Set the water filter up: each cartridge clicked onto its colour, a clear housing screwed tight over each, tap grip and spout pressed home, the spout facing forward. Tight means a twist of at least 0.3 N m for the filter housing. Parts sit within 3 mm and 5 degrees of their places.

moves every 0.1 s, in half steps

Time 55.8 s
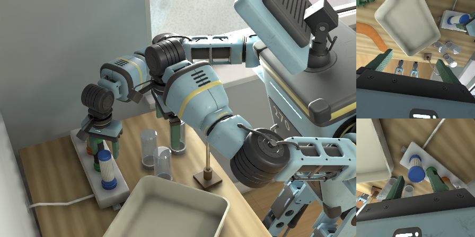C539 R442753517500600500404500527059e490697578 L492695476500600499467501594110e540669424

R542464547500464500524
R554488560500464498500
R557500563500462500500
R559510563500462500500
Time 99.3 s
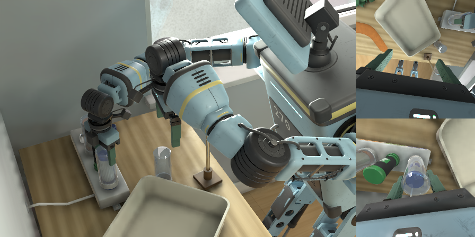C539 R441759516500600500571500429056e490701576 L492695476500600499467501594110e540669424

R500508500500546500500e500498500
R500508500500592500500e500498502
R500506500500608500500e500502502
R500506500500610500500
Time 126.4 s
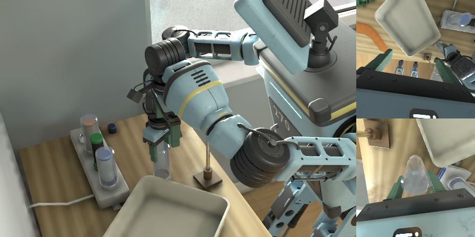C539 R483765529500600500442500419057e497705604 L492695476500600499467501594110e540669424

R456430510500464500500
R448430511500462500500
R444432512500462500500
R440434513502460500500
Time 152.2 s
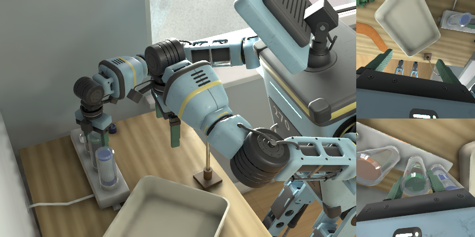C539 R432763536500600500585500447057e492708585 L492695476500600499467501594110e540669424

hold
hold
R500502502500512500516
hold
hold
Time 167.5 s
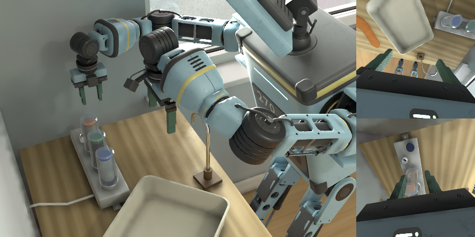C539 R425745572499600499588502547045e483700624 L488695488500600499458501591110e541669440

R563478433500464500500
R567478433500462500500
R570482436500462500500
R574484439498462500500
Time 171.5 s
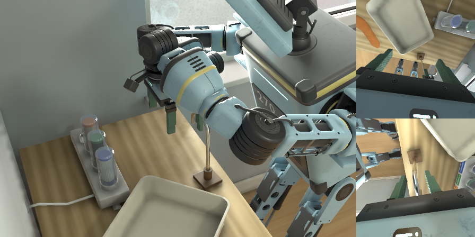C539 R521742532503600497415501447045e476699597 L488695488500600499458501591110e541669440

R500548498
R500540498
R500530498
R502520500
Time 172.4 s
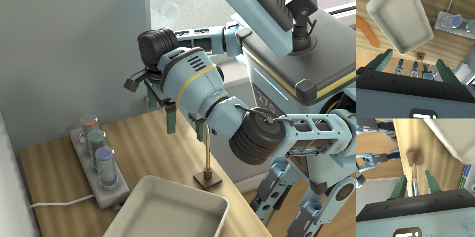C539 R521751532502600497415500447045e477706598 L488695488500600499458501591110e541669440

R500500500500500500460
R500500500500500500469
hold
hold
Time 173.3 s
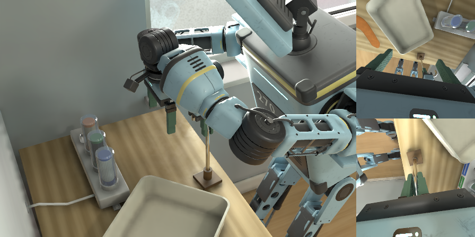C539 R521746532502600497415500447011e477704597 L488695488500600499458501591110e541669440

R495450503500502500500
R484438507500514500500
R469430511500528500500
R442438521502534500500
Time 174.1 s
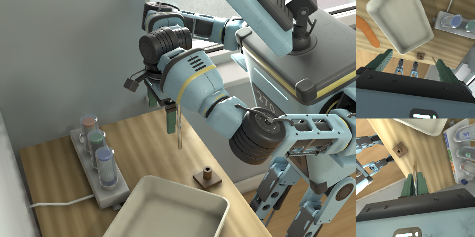C539 R496724542501600497401500486011e480688616 L488695488500600499458501591110e541669440

R406466533502536500500
R404466533502536500500e515480534
R404466535500536500500e516470530
R405464535500536500500e512474519
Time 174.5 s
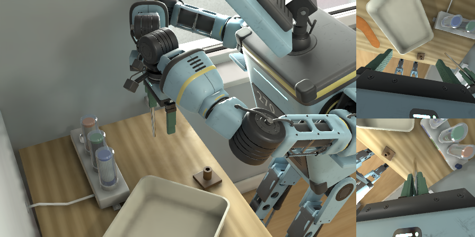C539 R474716549501600497401501514011e484684624 L488695488500600499458501591110e541669440

R408464534502534500500e508476510
R406466533501534502500e507470504
R406468533501536502500e503472495
R404464533502536500500e503466488
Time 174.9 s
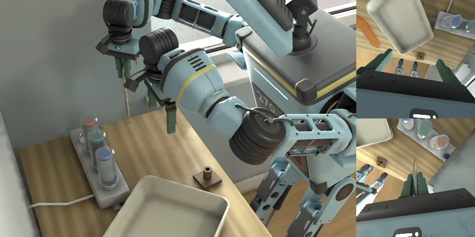C539 R454709557500600498408501540011e485679625 L488695488500600499458501591110e541669440

R406468533502536500500e497472479
R406468532500536502500e492480471
R404472531500536500500e489482460
R402482533502534500500e489482452
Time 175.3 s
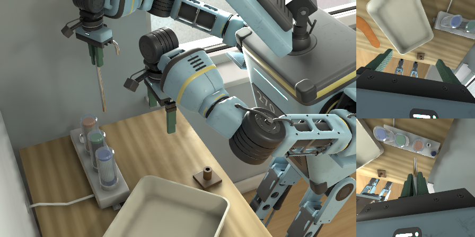C539 R432702565501600498423502563011e484673619 L488695488500600499458501591110e541669440

R404502533502534500500
R416532528501536502500
R433568521502536500500
R456580512502534500500
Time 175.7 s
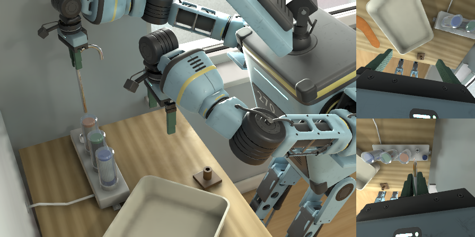C539 R416711571500600499443501582011e481675609 L488695488500600499458501591110e541669440

R474578504502532500500
R489564502500526500500
R496544499500520500500
R498522500500512500500
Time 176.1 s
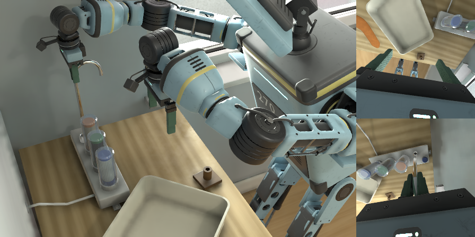C539 R414723572500600500458500591011e480681610 L488695488500600499458501591110e541669440

hold
hold
hold
R496512499500498500500
R492526498500496500500
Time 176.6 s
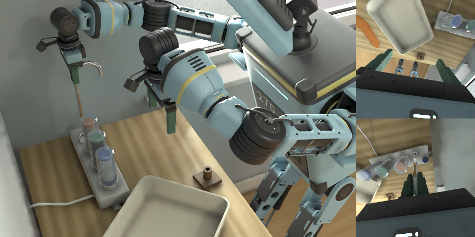C539 R413724572500600499459501591011e479682609 L488695488500600499458501591110e541669440

R490536498500496500500
R492536498500496500500e499508498
R494530499500496500500
R496522499500496500500
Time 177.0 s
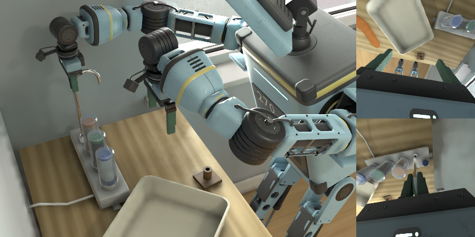C539 R411732571500600500456500590011e479685608 L488695488500600499458501591110e541669440

R500520500
R500522500
R500522500
R500522500
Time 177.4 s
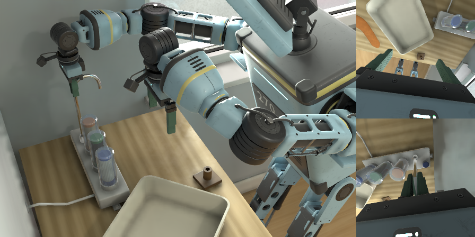C539 R411737571500600500455500589011e479687609 L488695488500600499458501591110e541669440

R500528500
R500532500
R500530500
R500526500
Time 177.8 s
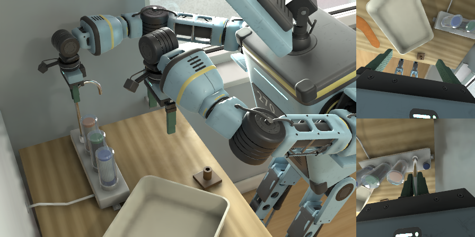C539 R412743571500600501455500589012e478690609 L488695488500600499458501591110e541669440

R497528505
R497534503
R497538503
R497542503
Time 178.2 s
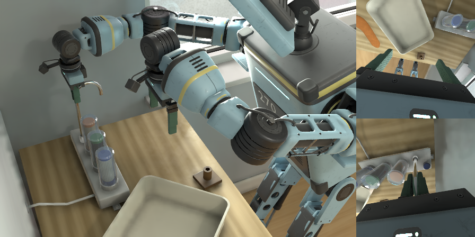C539 R412743571500600501455499589011e478690609 L489695488500600499458500591110e541669440

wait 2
R497548503
R500552502
R500554502
R498552501
R500540502
R500528502
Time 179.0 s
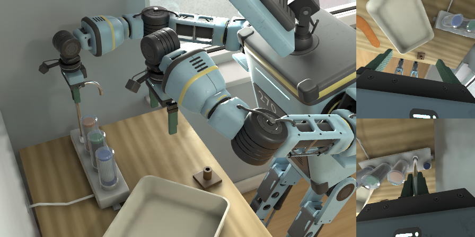C539 R412743571500600501455499589011e478690609 L489695488500600500458500591110e541669440

R500516502
R500506502
R500498500
R500492500
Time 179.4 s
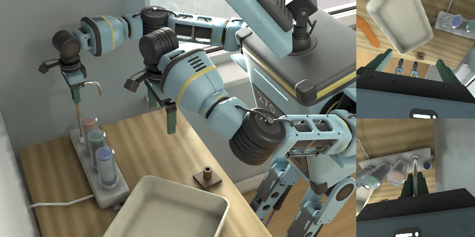C539 R412743571500600501455499589011e478690610 L488695488500600499458501591110e541669440

hold
hold
hold
hold
R500500500
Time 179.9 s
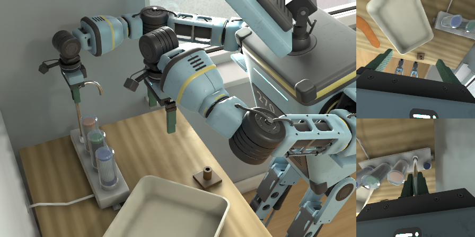C539 R412743571500600501455499589011e478690610 L488694488500600499458501591110e541668440

R500506500498498500524
hold
R500502500
hold
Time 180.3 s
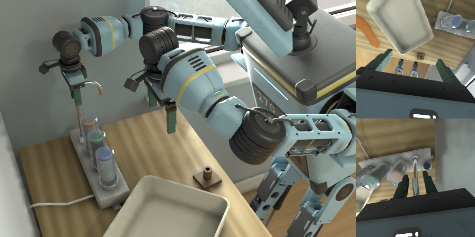C539 R412743571500600500455500589035e479691610 L488695488500600499458501591110e541669440

hold
hold
hold
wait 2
R500480500e500484498
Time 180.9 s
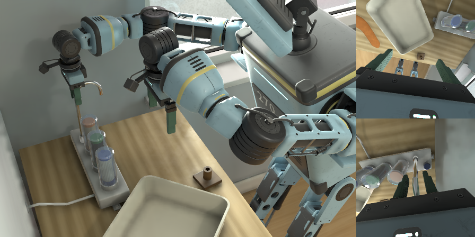C539 R412743571500600500455500589035e479691610 L488695488500600499458501591110e541669440

R500454500
R500430500
R502418500
R510406502
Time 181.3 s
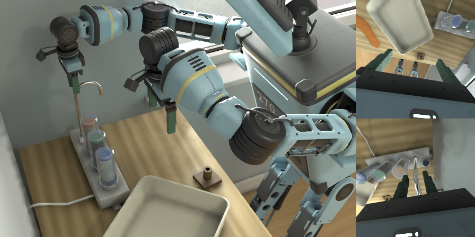C539 R412729571500600500455500589035e479684608 L488695488500600499458501591110e541669440

R522408503
R539426507e514466530
R551448510e516474545
R545466509
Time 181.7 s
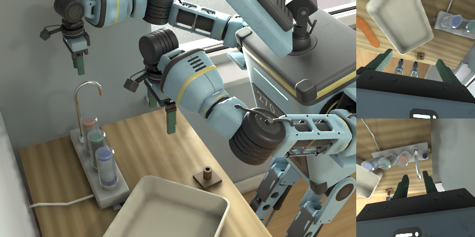C539 R419712572500600500455500589035e482676614 L488695488500600499458501591110e541669440

R534478504
R518492502
hold
hold
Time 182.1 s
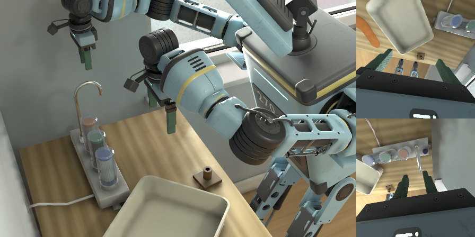C539 R424709573500600500455500589035e483676618 L488695488500600499458501591110e541669440

hold
hold
hold
hold
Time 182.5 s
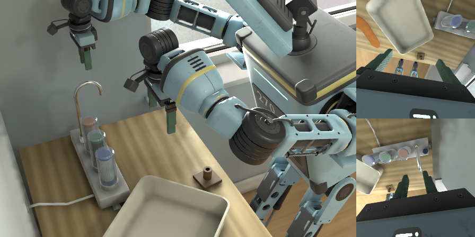C539 R424709573500600500455500589035e483676618 L488695488500600499458501591110e541669440

hold
R500500500
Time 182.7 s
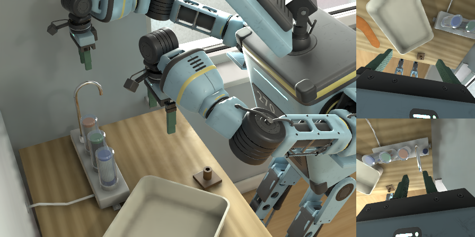C539 R424709573500600500455500589035e483676618 L488695488500600499458501591110e541669440

done
